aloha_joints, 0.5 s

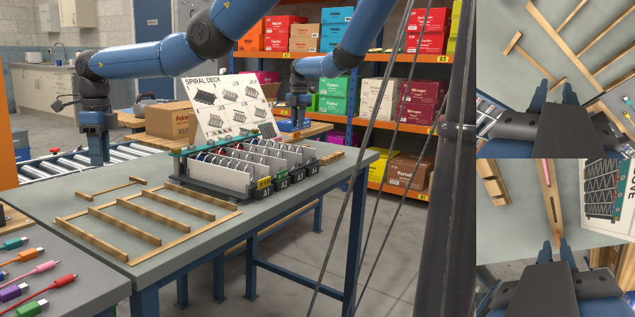R joints 38 31 55 0 -87 -121, 500 -544 923, 0 1 -100, 99 -12 0, 20. L joints 8 41 43 0 -84 -160, 650 301 950, 0 0 -100, -48 88 1, 33. Torso joints 830. Base. Camera -141 920 1219, 51 -82 -27, -85 -53 1
[0.147, 0.713, 0.752, -0.004, -1.469, -2.792, 0.35, 0.666, 0.544, 0.967, 0.005, -1.517, -2.117, 0.21, 0.830, 0.000, 0.000, 0.000]

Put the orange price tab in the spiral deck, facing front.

[0.147, 0.715, 0.750, -0.005, -1.468, -2.791, 0.35, 0.678, 0.603, 0.832, 0.002, -1.435, -2.128, 0.21, 0.830, 0.000, 0.000, 0.000]
